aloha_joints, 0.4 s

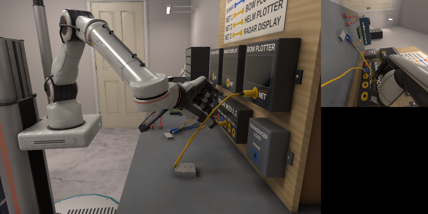R joints 50 43 79 -73 -102 42, 658 -325 982, 80 13 -58, 11 93 36, 2, tips 26 49 154, 26 81 156, 9 64 89, -14 62 79, -32 60 72. Torso joints 456. Base. Camera 448 -959 1175, 5 97 -23, 100 -5 -1
[0.875, 0.749, 1.385, -1.269, -1.789, 0.725, 0.02, 0.026, 0.049, 0.154, 0.026, 0.081, 0.156, 0.009, 0.064, 0.089, -0.014, 0.062, 0.079, -0.032, 0.060, 0.072, 0.456, 0.000, 0.000, 0.000]

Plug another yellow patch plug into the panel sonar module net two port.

[0.878, 0.696, 1.448, -1.300, -1.766, 0.699, 0.00, 0.026, 0.055, 0.152, 0.027, 0.072, 0.151, 0.009, 0.064, 0.088, -0.015, 0.062, 0.078, -0.031, 0.060, 0.072, 0.456, 0.000, 0.000, 0.000]
